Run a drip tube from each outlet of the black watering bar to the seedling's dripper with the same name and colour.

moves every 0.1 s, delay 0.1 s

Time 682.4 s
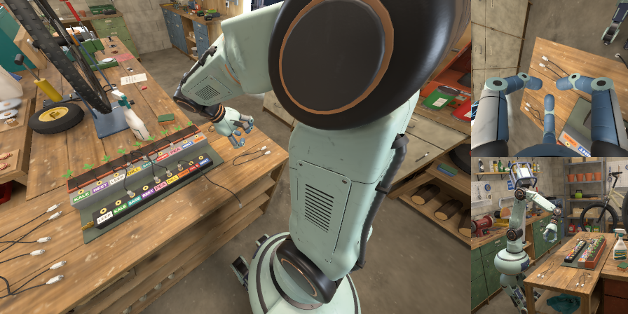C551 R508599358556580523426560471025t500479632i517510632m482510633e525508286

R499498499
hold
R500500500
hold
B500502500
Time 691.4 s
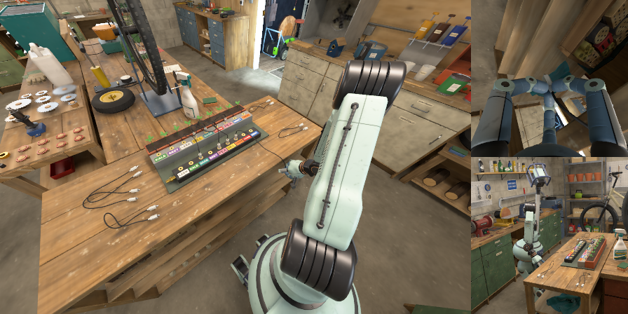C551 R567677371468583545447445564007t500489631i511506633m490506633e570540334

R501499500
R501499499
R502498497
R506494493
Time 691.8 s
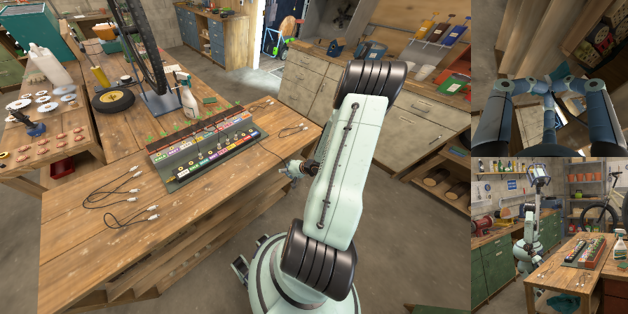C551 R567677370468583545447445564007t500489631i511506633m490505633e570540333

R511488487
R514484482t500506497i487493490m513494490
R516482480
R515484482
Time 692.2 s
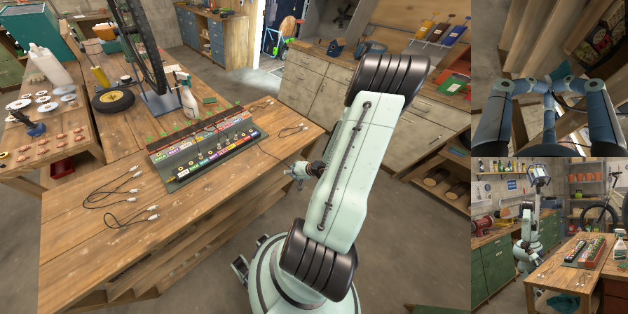C551 R572671365468583545447444564007t500489631i511506633m490505633e572536329

R512488486
R506493491
R502497496
hold
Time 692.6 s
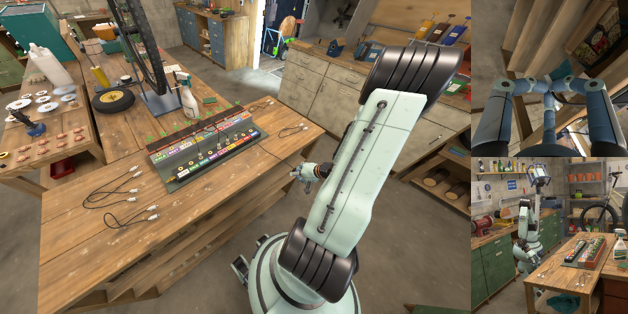C551 R576667359468583545447444564007t500489631i511506633m490506633e575531322

Ri487494488
hold
R501497503500500498500
R502492506501499495500
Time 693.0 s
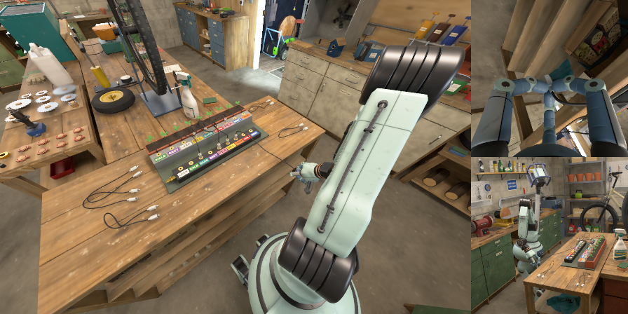C551 R576666360469584545446445564007t500489631i511506633m490506633e574530322

R503483512502499488500
R504473519503499480500
R504463525502500476500
R503458528501503476500
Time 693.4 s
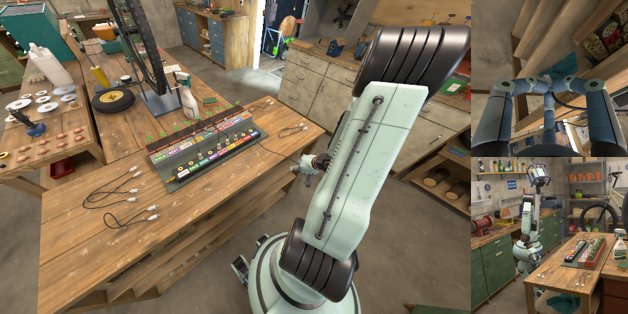C551 R579656367490587548433459561007t500489632i511506633m490506633e560521315

R499456529500506478500
R494456529499509482500
R492463525499509487500
R491476517499507493500
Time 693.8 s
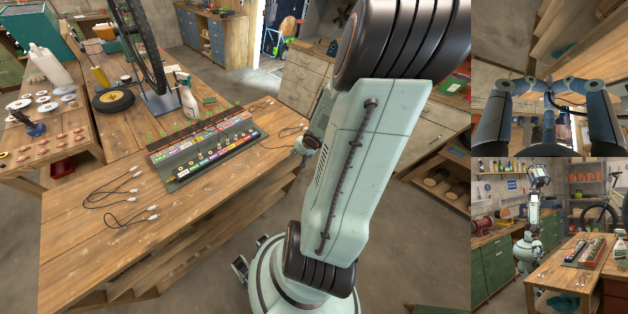C551 R578640378517587547431477568007t500489632i510506632m490506633e547514307

R491487510498504498500
R493489509498503500500t500506496i488494491m513494489
R493489509498503500500
R493489509499504500500t500509494i488493492m513493490
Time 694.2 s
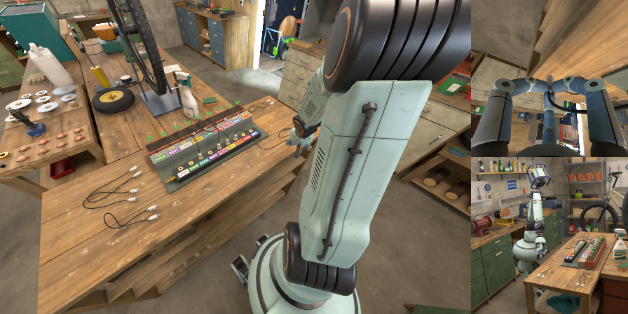C551 R575633384525587543435482574007t500489632i510506632m490506633e541512303

R493489509499504499500
R485485516497504500500
R474480526495505503500
R467479533494504505500
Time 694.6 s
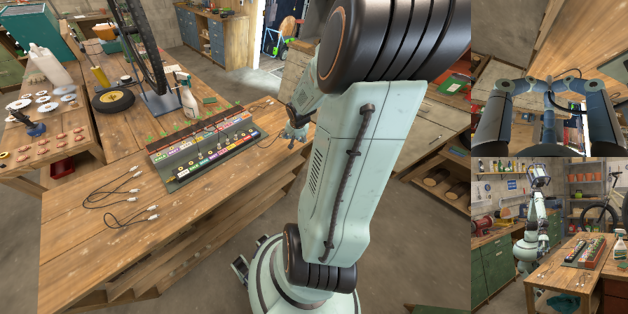C551 R568626391527589537440485579007t500489633i510506632m490505633e539512304

R465481537494501507500
R467485539495497508500
R470488541496493509500
R472490543497491509500
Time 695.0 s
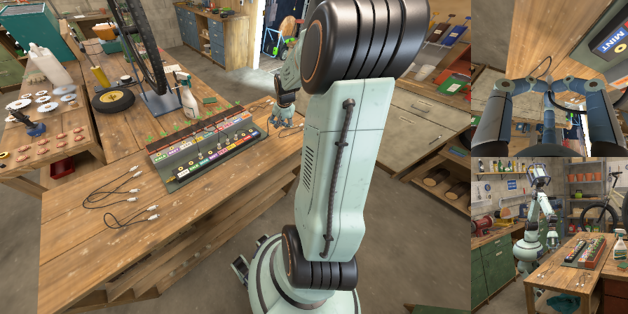C551 R554619407516594530439485578007t500489633i510506632m490505633e537517313

R474492545498490509500
R475495545499488509500
R474497545500487510500
R472500544500487510500
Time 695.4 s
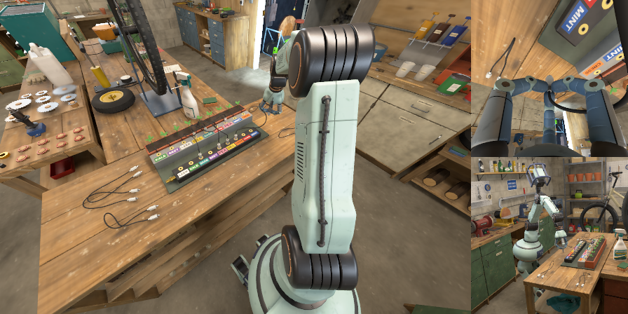C551 R542617426498596528430479568007t500489633i510506632m490505633e538528327

R469503542500487509500
R466508537500488509500
R462511531499488510500
R461512523499489509500
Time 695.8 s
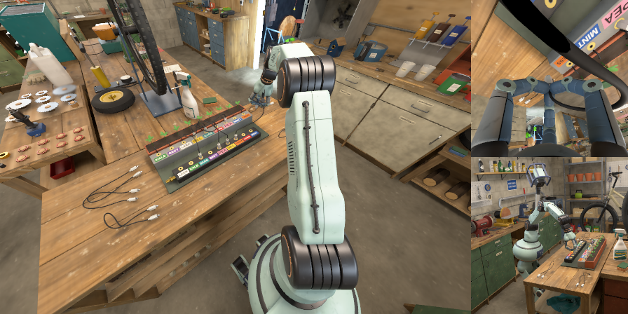C551 R526619442480595524422470554002t500491631i508505631m492504632e538545342

R463512516498491508500
R472510509498494506500
R482507505499497504500
R491503502500498503500
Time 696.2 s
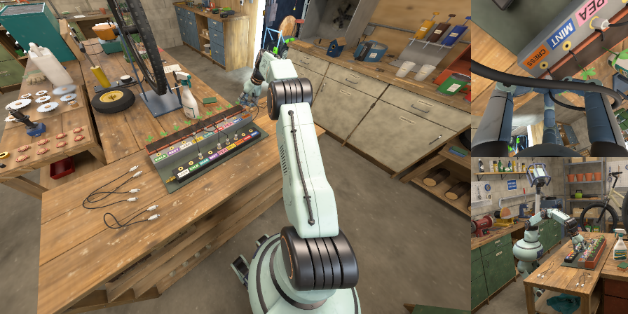C551 R514623447471594519419465548002t500491631i508505631m492504632e536556348

R497501500
hold
hold
R502497501
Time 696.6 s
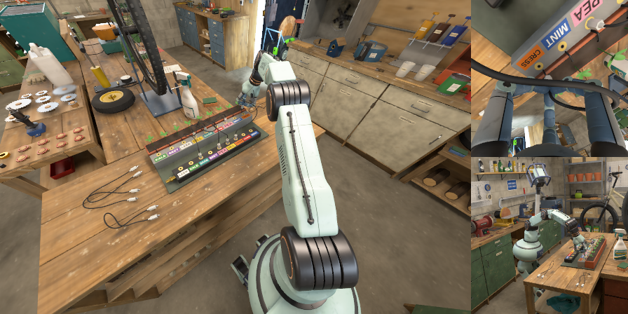C551 R512624447468593519420463547002t500491631i508505631m492504632e535558349

R504494502
R506490503
R508487503
R507489503
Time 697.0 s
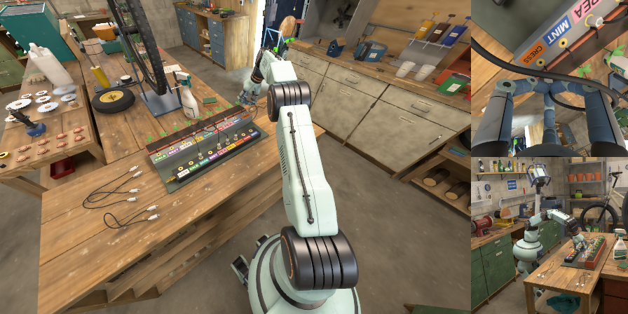C551 R515620448468593519420463547002t500491631i508505631m492504632e537559349

R505493502
R502496501
hold
hold
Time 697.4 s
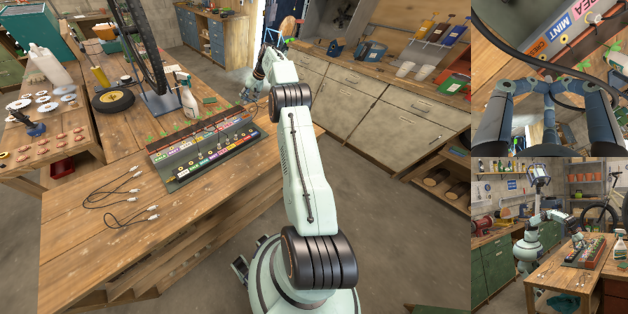C551 R516618449468593519420463547002t500491631i508505631m492504632e538560350

hold
R499502500499500498500
R498504500498500497500
R497507501496500496500
R497508500495500494500
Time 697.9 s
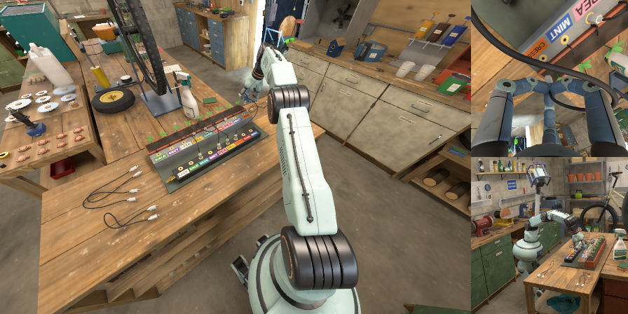C551 R516618449471594518419466547002t500491631i508505631m492504632e537563351

R498507498496500495500
hold
hold
R500500500
